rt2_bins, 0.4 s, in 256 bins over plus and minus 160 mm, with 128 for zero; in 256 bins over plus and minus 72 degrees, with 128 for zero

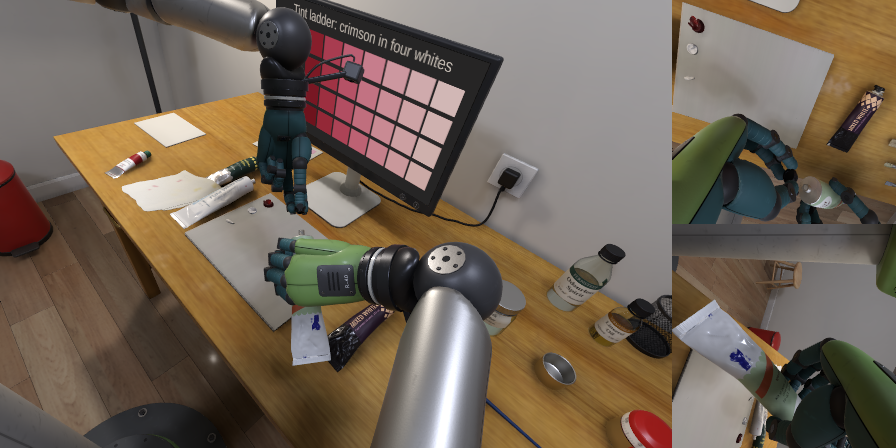R 452 -16 166, 18 75 -64, -98 20 -4, 30, tips 13 25 124, 21 71 125, 5 71 125, -12 68 122, -28 69 109. L 475 72 215, -20 -84 -50, -10 -49 87, 7, tips 14 -37 124, 24 -60 125, 6 -58 125, -10 -43 56, -22 -42 51. Camera 324 -261 520, 41 61 -68, 89 -44 13

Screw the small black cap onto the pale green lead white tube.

0 128 128 128 128 128 128 213 128 128 128 128 128 128 128 128 128 128 128 128 128 128 128 128 125 125 144 167 156 255 128 128 128 128 128 128 128 128 128 128 128 128 128 128 128
